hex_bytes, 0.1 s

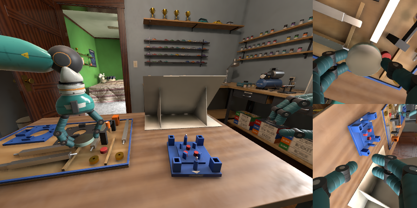R 312 125 229, -75 59 30, -55 -81 22, 22, tips 0 -20 146, 12 19 146, -12 19 146. L -238 207 296, 0 100 0, 85 0 53, 50, tips 0 33 145, 12 -34 147, -12 -33 147. Base. Head 19 17. Camera 284, 0 30 96, 100 0 0

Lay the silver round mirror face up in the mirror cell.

800800800800800800D3680080080080080080080080080076D90C7F180D805876B89800800800800800800800800800800800800800800
